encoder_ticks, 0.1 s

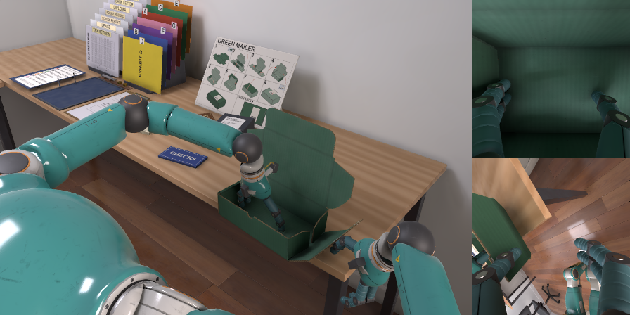R joints 62 89 -29 106 -69 64 -30, 521 -272 813, 17 53 -83, -47 -70 -54, 86, tips 0 -57 146, 12 44 147, -12 49 147. L joints 120 42 -86 87 -99 75 -23, 600 21 778, 26 -1 -97, -11 -99 -2, 126, tips 0 73 144, 12 -71 147, -12 -72 146. Torso joints 330. Base. Camera -106 -547 1487, 63 59 -51, 68 -73 0
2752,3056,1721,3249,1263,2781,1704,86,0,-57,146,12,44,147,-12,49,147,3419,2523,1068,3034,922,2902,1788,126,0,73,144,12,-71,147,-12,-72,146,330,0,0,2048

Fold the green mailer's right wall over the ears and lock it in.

2896,2986,1676,3219,1176,2903,1714,68,0,-49,146,12,32,147,-12,37,147,3412,2512,1058,3025,916,2901,1788,124,0,72,146,12,-71,147,-12,-66,148,330,0,0,2048
